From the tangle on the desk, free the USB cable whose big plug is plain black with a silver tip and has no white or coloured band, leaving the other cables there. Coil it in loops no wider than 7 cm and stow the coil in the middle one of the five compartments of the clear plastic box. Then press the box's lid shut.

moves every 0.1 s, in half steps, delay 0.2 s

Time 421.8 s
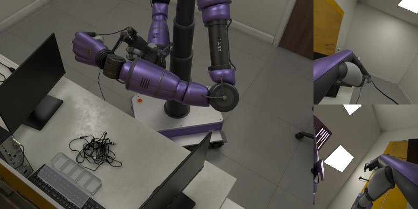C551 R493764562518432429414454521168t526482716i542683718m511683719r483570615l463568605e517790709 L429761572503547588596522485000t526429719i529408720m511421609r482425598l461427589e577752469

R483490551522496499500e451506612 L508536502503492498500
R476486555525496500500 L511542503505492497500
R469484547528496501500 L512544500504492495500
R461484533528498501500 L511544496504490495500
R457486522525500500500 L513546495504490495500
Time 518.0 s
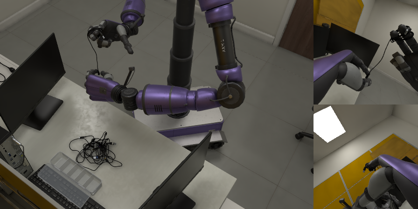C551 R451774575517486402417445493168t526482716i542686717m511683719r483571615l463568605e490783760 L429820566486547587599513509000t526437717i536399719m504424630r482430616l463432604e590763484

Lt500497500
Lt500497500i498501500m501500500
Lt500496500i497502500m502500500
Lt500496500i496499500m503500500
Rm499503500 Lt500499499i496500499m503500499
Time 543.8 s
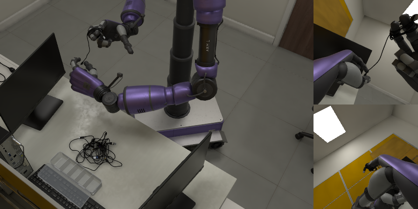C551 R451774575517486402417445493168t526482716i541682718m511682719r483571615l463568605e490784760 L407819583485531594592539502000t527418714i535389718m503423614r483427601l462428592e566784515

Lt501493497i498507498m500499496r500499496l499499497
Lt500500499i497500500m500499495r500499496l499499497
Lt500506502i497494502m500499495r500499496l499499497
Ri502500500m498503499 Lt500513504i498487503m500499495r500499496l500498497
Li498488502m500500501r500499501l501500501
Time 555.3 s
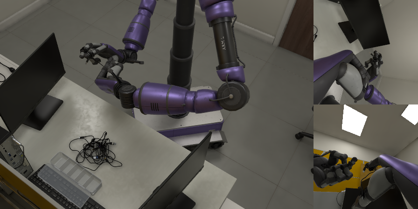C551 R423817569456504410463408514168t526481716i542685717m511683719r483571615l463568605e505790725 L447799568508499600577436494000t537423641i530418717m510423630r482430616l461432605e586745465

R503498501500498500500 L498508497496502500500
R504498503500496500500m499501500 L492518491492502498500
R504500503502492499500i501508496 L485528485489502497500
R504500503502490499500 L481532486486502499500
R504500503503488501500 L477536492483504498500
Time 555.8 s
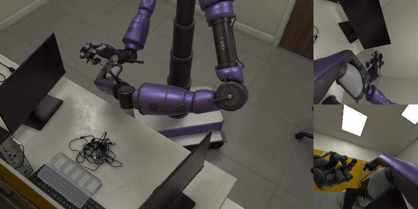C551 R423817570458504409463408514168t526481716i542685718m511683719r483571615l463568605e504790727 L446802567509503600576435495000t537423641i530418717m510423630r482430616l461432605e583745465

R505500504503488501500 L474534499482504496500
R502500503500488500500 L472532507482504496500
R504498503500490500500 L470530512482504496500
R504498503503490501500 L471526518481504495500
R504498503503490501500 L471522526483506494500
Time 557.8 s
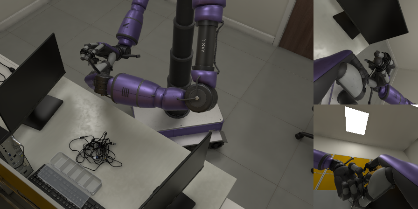C551 R425817570473507404460408504168t526481716i542687717m511684719r483571615l463568605e494788734 L435817582525519595565424498000t537423641i530418717m510423630r482430616l461432605e555753469

Ri501505497m499499500
Ri501504498
hold
hold
hold
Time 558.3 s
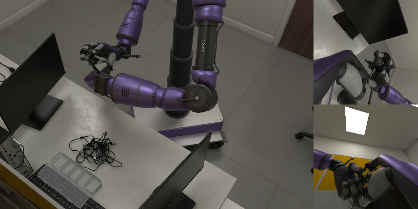C551 R425817570473507404460408504168t526481716i542685717m511683720r483571615l463568605e494788734 L435817582525519595565424498000t537423641i530418717m510423630r482430616l461432605e555753469

R502498499500502500500 L509490504506500494500
R502498499500504500500m500500499 L517482506511502487500
R503496496499506498500 L527478503513500486500
R504496495496508497500 L531476494514498488500
R506494494496508497500m499502499 L536476487516498491500
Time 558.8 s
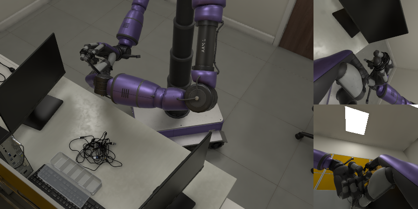C551 R424817569471507405460409506168t526481716i542685717m511682719r483571615l463568605e496788733 L438814583526511596559420493000t537423641i530418717m510423630r482430616l461432605e556752469

R503496494496508497500i501507497m499502500 L535474480515496494500
R500494496496508497500 L534476479513494495500
R503496496496508497500 L531474478511492496500
R504496495496508497500 L529470479511490499500
R503498496497508499500i502506497 L522464478507490501500
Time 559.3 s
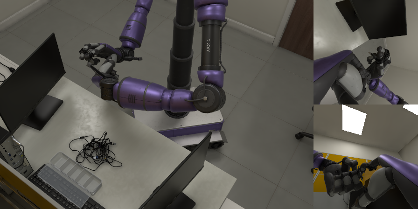C551 R424816568464504407458410512168t526481716i542686717m511683719r483571615l463568605e501789728 L446806578520499598555417488000t537423641i530418717m510423630r482430616l461432605e566748465

R501498497498508501500 L516462480505490502500
R499498498500508500500 L510458481504490503500e510478485
R499500498502508499500 L507458484501488502500e507476484
R503502501503508501500 L503458485499488503500i500498501
R503502501503508501500 L498456488497488504500
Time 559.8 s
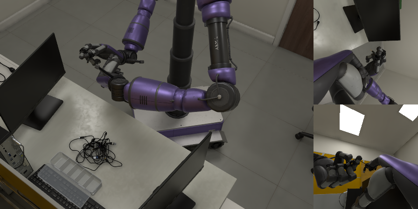C551 R423816567458502409459410516168t526481716i542686717m511683719r483571615l463568605e505790723 L448797574510497599557418491000t537423641i530418717m510423630r482430616l461432605e577738458

R501502502503508501500 L492456491496490505500i500498501
R498500501501506502500 L490462494496492505500
R501500502501504502500 L489470497496494505500
Ri501507497 L496482500
Li499499500
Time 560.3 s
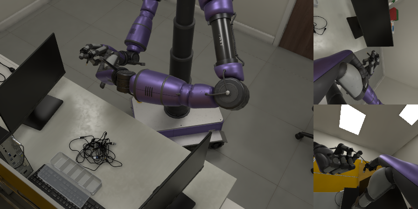C551 R423817567452503412462409518168t526481716i542686717m511683719r483571615l463568605e508790721 L445786571500502600560420501000t537423641i530416718m510423630r482430616l461432605e580728453

Ri501506497
L503500498
L503500498500498500500i499497501
Li499496501
Ri501506497
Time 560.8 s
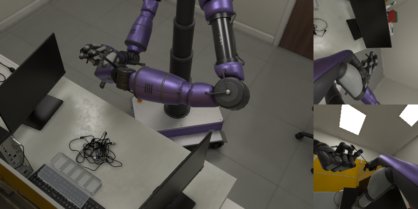C551 R423817567452504413462409517168t526481716i542686717m511683719r483571615l463568605e508790721 L444785571499502600561421502000t537423641i530418717m510423630r482430616l461432605e580728453

R503498501 Li500498501
Rm499502500
hold
Ri501506497 Li499500500
R503498501 Li500501500
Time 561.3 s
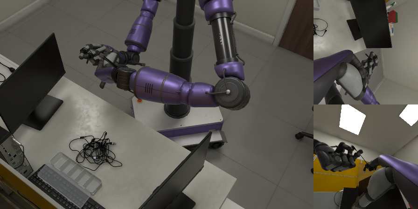C551 R423817568452504412462409518168t526481716i542685717m511684719r483571615l463568605e508790721 L444785571499502600561421503000t537423641i530415718m510423630r482430616l461432605e580728452

hold
Rm498501499
hold
Ri501507497
hold
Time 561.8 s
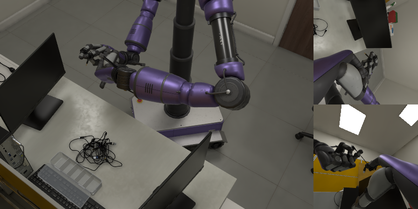C551 R423817568452503412462409518168t526481716i541685717m511683719r483571615l463568605e508790721 L444785571499502600561421503000t537423641i530416718m510423630r482430616l461432605e580728452

hold
Rm500501500
Ri502505497
R504498500501500497500 L498492501498500501500
R506496499498502492500 L489480501492498502500
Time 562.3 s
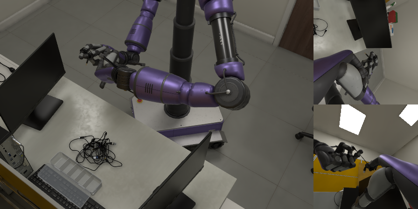C551 R423817568452503412462409518168t526481716i541687717m510683719r483571615l463568605e508790721 L444785571499502600561421503000t537423641i530416718m510423630r482430616l461432605e580728452

R510496497496502489500i502505497 L480470502488498502500
R511496496495502487500 L474466503486498503500
R511494496495502487500 L471466505486498503500
R511494496495500487500 L468470509483498503500
R512494498496498489500 L465474511483500503500
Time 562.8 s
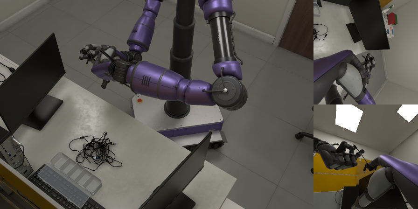C551 R424816566452506413452414521168t526481716i542685717m511683719r483571615l463568605e514791722 L438779572497512599562422511000t537423641i530415718m510423630r482430616l461432605e573723449

R512494500496496489500m499502500 L464480513483500503500
R512494500496494489500 L463486516484500504500i500501500
R513494502494492490500i501507497 L464490518484500504500i500501499
R513492502495490491500 L464496518484500504500i500502499
R511494503495488491500 L461500517481500504500
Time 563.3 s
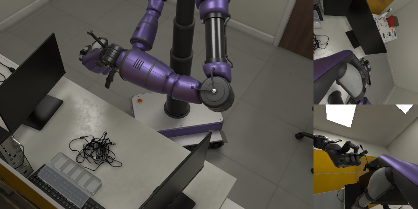C551 R427815566457508410442422521168t526481716i542685717m511683719r483571615l463568605e517792725 L428776576498527596564426522000t537423641i530417718m510423630r482430616l461432605e561728451

R510492506495486491500 L460506515481502504500
R510492510495484491500 L464510513481504504500
R510492510496484493500e451494527 L467516511482506505500i499497501
R510492510499484494500i501505498m499500500 L468518509482506505500
R510492510499484494500 L469522506484508504500
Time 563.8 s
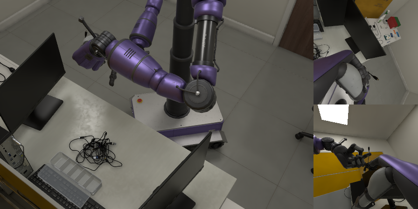C551 R430814567469508405432428516168t526481716i542687717m511684719r483571615l463568605e513792734 L417779579500542591567433531000t537424641i531420717m510423630r482430616l461432605e547736457

R510492510499484494500i502504498 L468524504487510505500
R509494511498484497500 L471524505494510506500
R508494509498486497500i501503498 L473522501498508505500
R506494506498490497500i501504498 L483518498500506504500
hold
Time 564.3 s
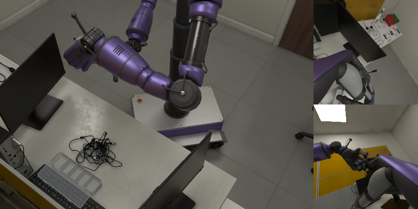C551 R433812569484509402426433506168t526481716i542685717m511683720r483571615l463568605e505790743 L409787580507550586573438529000t537424641i531419717m510423630r482430616l461432605e536740462

Ri502506497 Li500497501
Ri502507497m500502499 L504496500
hold
hold
Ri502507496
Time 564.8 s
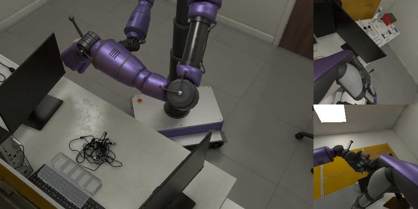C551 R434812569486508401425434505168t526481716i542684718m511682719r483571615l463568605e504790744 L407787580507550586574439529000t537424641i531419717m510423630r482430616l461432605e535741462

Rm499502500 L503500501i499498501
hold
Ri502507497
L500498500i500498501
Ri501507496
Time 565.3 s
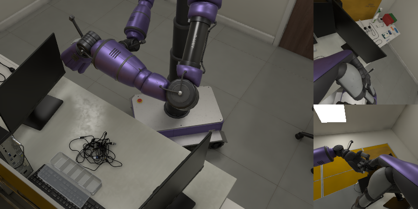C551 R433812569486508401425434505168t526481716i542685717m511683719r483571615l463568605e504790744 L407788580507550586574439529000t537423641i530417718m510423630r482430616l461432605e535741462

hold
hold
Li499499500
hold
R504498500499498498500 L503500501500500504500
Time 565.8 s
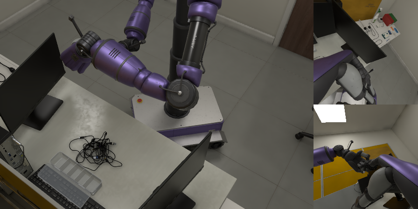C551 R433812569485508401425434505168t526481716i542686717m511683719r483571615l463568605e504790744 L407788580507550586574439529000t537423641i530418717m510423630r482430616l461432605e535741463

R507494501496494493500 L502504503497502511500
R509490504493492488500 L502508503495502516500
R512488505493488483500 L499510503497504520500
R512488505491486484500m499501499 L497514504498504522500
R509488504490486487500 L497516502503504521500
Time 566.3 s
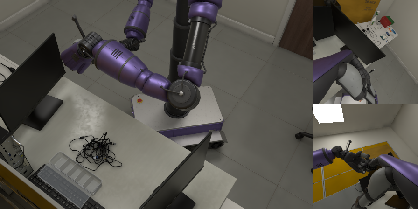C551 R435811569490506401421439504168t526481716i542686717m511683719r483571615l463568605e502789746 L406789580505552585579446529000t537424641i531419717m510423630r482430616l461432605e539742463

R509490504489486488500 L496520500506506519500
R507492505488484491500m499501500 L495522496512508516500
R507492505488482491500 L496524493512510514500
R504492507487482493500 L496524489513510511500i499495502
R504492507488482495500 L497522486515512510500
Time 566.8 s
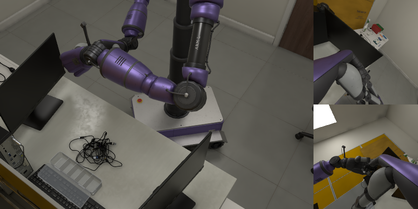C551 R438807571506494400413451498168t526481716i541686717m511683719r483571615l463568605e493787748 L405795581504547588590461517000t537424641i531420717m510423630r482430616l461432605e544744463

R505490509488480495500 L497524483515512510500t500499499
R504488511489480497500i504507497 L501526481515512510500t499498499
R502486512489482497500i505508496m501502500 L504528479517512509500t499498498
R501486511491482496500i505510496m501503500 L511530482518512511500
R501486511492482493500i505511495 L515530485518510511500t499500500
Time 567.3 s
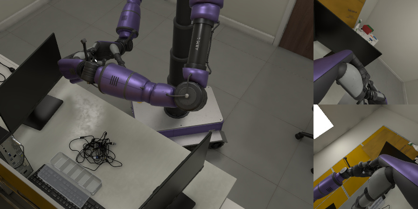C551 R440806573520483404410457488168t526481716i540683718m510682719r483571615l463568605e481782746 L404799578512537592594467502000t537422640i530415718m510423630r482430616l461432605e544749467

R503484510491486491500 L521532488518504511500
R506480506491490489500m501506499 L528534493517498514500i500501500
R507480501495494487500 L538534502515490515500
R506482499498498485500i502507497m499506499 L540528505512482514500t499501500e552544544
R507482501500502484500i501506497 L540520505509478511500t500501500e557534537
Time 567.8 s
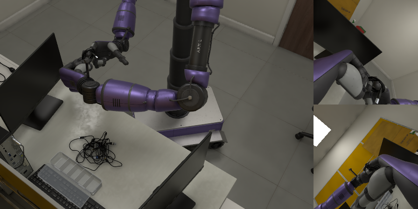C551 R441801575530471409407468480168t526481716i543687717m512684719r483571615l463568605e476780746 L409807574512524596598479493000t536422640i530416718m510423630r482430616l461432605e553761478

R507484501500506484500 L539514508506478510500
R508484498500506484500i501504498 L540508510507478508500
R508484498502504483500m498501499e509502504 L543504511507480508500
R506482499502502483500i501505497e505500509 L543498511508480507500
R504482503502502483500m498501499 L541492512510478506500
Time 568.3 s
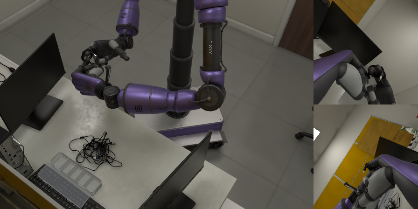C551 R442797575523468408403482482168t526481716i543687717m512685719r483571615l463568605e482782751 L416810575492521598599488510000t536423640i530417718m510423630r482430616l461432605e575767485

R504484503501502486500i500505497 L538488511509480504500
R506486499501504490500m498501499 L531484510509484504500i500498501
R505492497501504493500i501505498m498501500 L517488506509490504500
L508494502
hold
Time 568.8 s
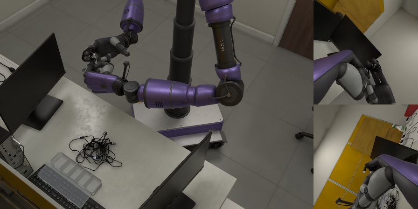C551 R442794574517467407401496484168t526481716i541686717m511683719r483571615l463568605e488784755 L423808577473516595596492528000t536423640i530416718m510423630r482430616l461432605e594770496

R501498502 Li500501500
Ri501503498 Li500502499
Ri501502498
Rm499500500
Ri502504498 L504496503i499497501
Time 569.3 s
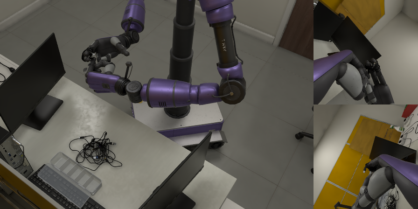C551 R442793575516466407401497484168t526481716i542686717m511684719r483571615l463568605e488784755 L424807577473513595596492528000t536423640i531418717m510423630r482430616l461432605e594771498

hold
Rm499502500 Li499496501
Li499496501
Ri502506497m499503500 Li499496501
Ri502507497 Li499494502
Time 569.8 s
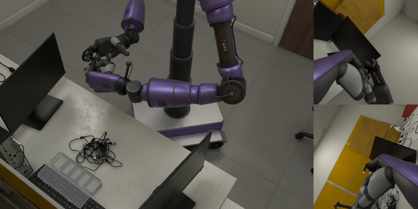C551 R442793575516466407401497484168t526481716i541684718m511682720r483571615l463568605e488784755 L424807578473513595596492528000t536423640i530419717m510423630r482430616l461432605e595770497

Rm499503499
Ri502507497
Li499497501
Ri502506497
Li500499500
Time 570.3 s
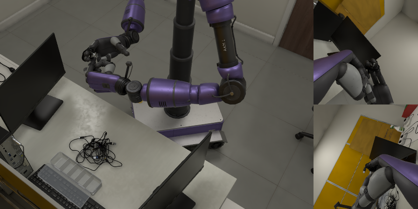C551 R442793575516466407401497484168t526481716i542686717m511684719r483571615l463568605e488784755 L424807578473513595596492528000t536423640i530414719m510423630r482430616l461432605e595770497

Li500501500
hold
Li500501500
Rm499501499
R503498498500502500500 L504496503500498500500i500502499
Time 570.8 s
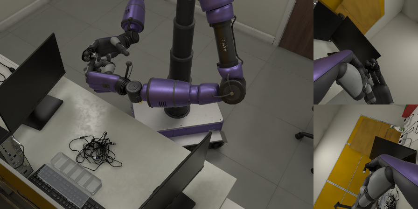C551 R442793575516466407401497484168t526481716i542686717m511684719r483571615l463568605e488784755 L424807578473513595596492528000t536423640i530414719m510423630r482430616l461432605e595770497

R504496495499506498500m499501500 L507488505501492502500
R504494491500510496500 L516480505505486504500i500502499
R506492490501512493500m499502500 L535480492506486506500i499498501
R505494493501510493500 L545482477506488503500i499497501
R503498494501506493500 L538486458507494496500i499499501
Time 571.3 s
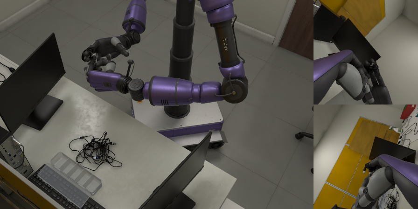C551 R441793573511466407401499489168t526481716i542685717m511683719r483571615l463568605e494786753 L425804578467511594594493534000t536423640i530415718m510423630r482430616l461432605e602771503

R502502492501504490500 L523490443508502489500i500503499e484464431
R500506488503502489500 L513494433506508483500
R504508486504500491500 L511494430507510480500
R504508486505500493500 L512496431505512476500
R504510486504500491500i501507497 L510496435504512475500
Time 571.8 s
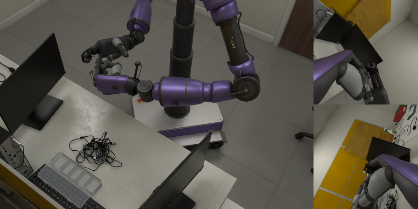C551 R441794570504467406401508493168t526481716i542685717m511683719r483571615l463568605e501788751 L432801563467510594592480535000t536423640i530418717m510423630r482430616l461432605e606758487

R504512486504500491500 L504498438503510473500
R505514484506500490500 L499500441504510470500
R504512482507500492500 L497502445503508469500e405410400
R506514483505500493500 L493502451501508469500
R506516483505500493500 L492502452499508469500
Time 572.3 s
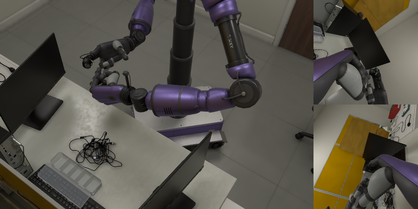C551 R441797565503471404402517492168t526481716i542687717m511684719r483571615l463568605e506790748 L433801547478511597585454525000t536423640i530418717m510423630r482430616l461432605e593736461

R505516484505500493500i501505498 L490504453499508469500
R504514482507500492500i501504498m500501500 L490504453498508467500
R505516484507500492500 L489506456498506467500
R505516484504500491500i501503498 L486506455496506468500
R504516482505500493500e507502471 L486508458497506470500
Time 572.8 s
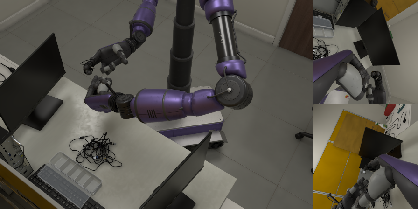C551 R442802560502475403403525492168t526481716i542686717m511684719r483571615l463568605e512791743 L430803535488513598569430518000t536423640i530418717m510423630r482430616l461432605e575719448

R503516480505500493500m499500500e510502469 L482510460495506471500
R504514482505500493500e513502470 L484510463495506471500
R505510488505502493500m499501500e510502474 L486506471496506477500
R505508493504502495500i501507497e508502477 L491504480496504484500
R502506495e504502479 L496504489497504490500
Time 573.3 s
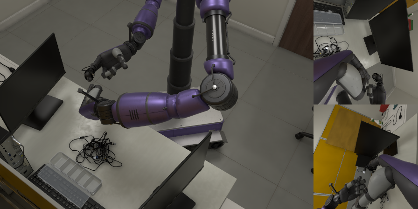C551 R442807555500478403406532492168t526481716i542684718m511683719r483571615l463568605e516792738 L426806524497515599547413515000t536423640i530418717m510423630r482430616l461432605e562718446

R503504496502500499500e496500481 L497502495497502495500
Ri502507497e492498486
L501498502497500499500
hold
Ri501506497
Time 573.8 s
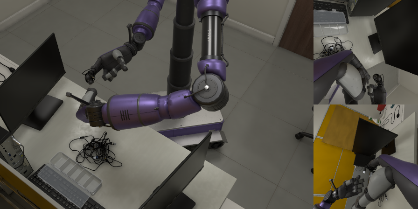C551 R442808554500479402406534493168t526481716i542686717m511683720r483571615l463568605e519792736 L424807522500517599542411516000t536423640i530418717m510423630r482430616l461432605e558719447

hold
Ri501505497m499501499
hold
L504500500
hold
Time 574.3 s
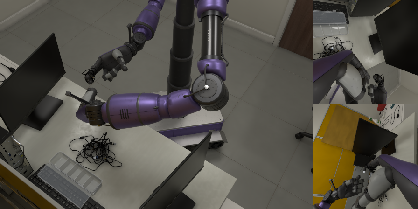C551 R442808554500479402406534493168t526481716i542685717m511683719r483571615l463568605e520792736 L424807522500518598542411516000t536423640i530418717m510423630r482430616l461432605e558719447

hold
hold
L503498501t500500501i499496501
Ri501507497 Lt500499513i498480506m500500509
Rm500501500 Lt496516555i498450509m498490543
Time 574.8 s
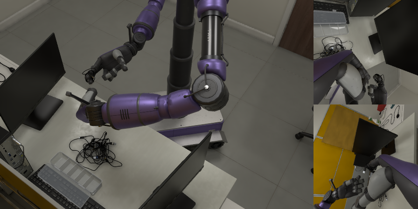C551 R442808554500479402406534493168t526481716i542685717m511683719r483571615l463568605e520792736 L424807522500518598542411516000t536423640i530418717m510423630r482430616l461432605e558719447

Lt490559575i504424505m498447577l501500500
Lt491591556i508423496m493404573l501499500
L503498501501500502500t495577521i509451494m499417543l502499500
Lt500537500i509475494m506445509
Ri501505497 L503498498t500510498m506479500l501500500
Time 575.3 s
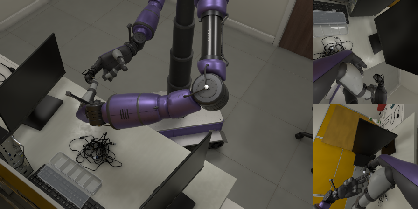C551 R442808554500479402406534493168t526481716i542687717m511684719r483571615l463568605e520792736 L424807522500518598542411516148t527506719i536326720m505338720r482430616l462432604e558719447

Lt499504499
Ri501504498m499500501
hold
Ri501506497
hold
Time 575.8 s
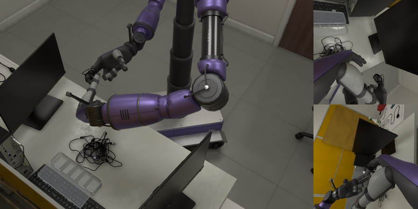C551 R442808554500479402406534493168t526481716i542684718m511683720r483571615l463568605e520792736 L424807522500517598542411516168t526519716i542317718m511317720r482430616l463432605e558719447

hold
Rm500501499
Ri501508496
hold
Rm499502499
hold
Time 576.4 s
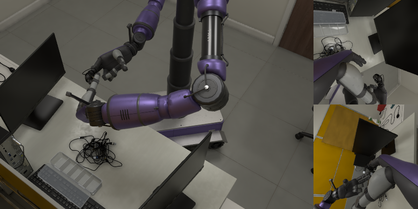C551 R442808554500479402406534493168t526481716i542685717m511683719r483571615l463568605e520792736 L424807522500517598542411516168t526519716i542317718m511317720r482430616l463432605e558719447

hold
Ri502507497
hold
hold
Rm500501500
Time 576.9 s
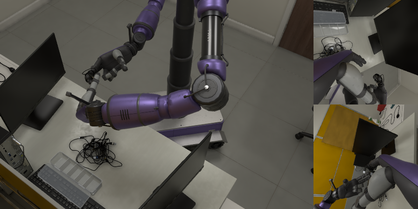C551 R442808554500479402406534493168t526481716i542687717m511684719r483571615l463568605e520792736 L424807522500517598542411516168t526519716i542317718m511317720r482430616l463432605e558719447

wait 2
Ri501505498m499500501
hold
Ri501504498m499499501
Ri501502498
hold
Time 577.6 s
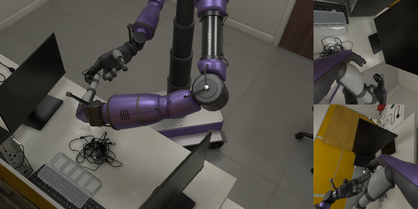C551 R442808554500479402406534493168t526481716i542688716m511684720r483571615l463568605e520792736 L424807522500517598542411516168t526519716i542317718m511317720r482430616l463432605e558719447

Ri501504498
Rm500501499
Ri501506497
Ri501507497
hold
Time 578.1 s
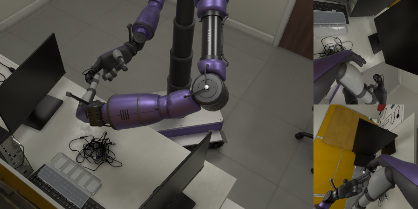C551 R442808554500479402406534493168t526481716i542683718m511682720r483571615l463568605e520792736 L424807522500517598542411516168t526519716i542317718m511317720r482430616l463432605e558719447

Ri501508496
hold
Rm499502499
hold
Ri501508496
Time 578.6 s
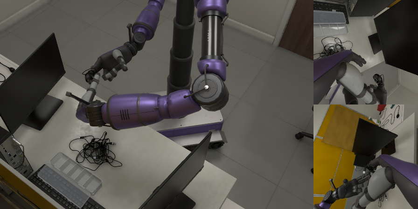C551 R442808554500479402406534493168t526481716i542685717m511683719r483571615l463568605e520792736 L424807522500517598542411516168t526519716i542317718m511317720r482430616l463432605e558719447

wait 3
Rm499501500
hold
hold
Ri502507497
hold
